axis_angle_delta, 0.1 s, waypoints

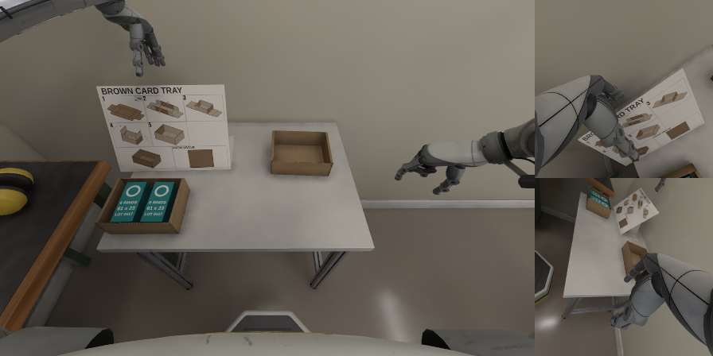R 461 -385 198, 0 0 -100, 52 85 0, 50, tips 11 6 134, 16 97 135, 7 47 80, -11 44 71. L 758 329 355, -22 -1 -97, -97 -1 22, 104, tips 9 11 133, 25 -112 135, 6 -113 135, -11 -113 132. Base. Head 0 52. Camera 133 1 647, 61 0 -79, 0 -100 0

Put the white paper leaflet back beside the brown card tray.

right position: 0.0 -0.1 0.0; rotation: 0.45 -0.89 0.06 0.1; gripper: 5.0; thumb: 0.0 0.0 0.0; index: 0.0 -0.1 0.0; middle: 0.0 0.0 0.0; ring: 0.0 0.0 0.0
left position: -0.1 0.0 0.1; rotation: 0.18 -0.12 -0.98 0.8; thumb: 0.0 0.0 0.0; index: -0.1 0.0 0.0; middle: 0.0 0.0 0.0; ring: 0.0 0.0 0.0
base: 3.8 2.3 0.0
head: 0.4 0.0
